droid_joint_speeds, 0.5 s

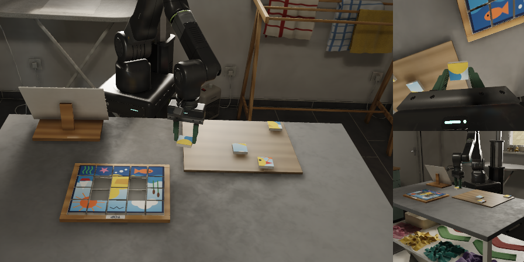R joints -50 42 78 1 60 42, 453 373 80, -1 0 -100, 14 -99 -1, 47. Torso joints 456. Base. Camera 1543 731 862, -80 -24 -55, -32 94 6

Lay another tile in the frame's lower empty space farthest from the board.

[0.45, 0.14, -0.26, 0.00, 0.12, -2.06, 0.61, 0.000, 0.000, 0.000, 0.000]
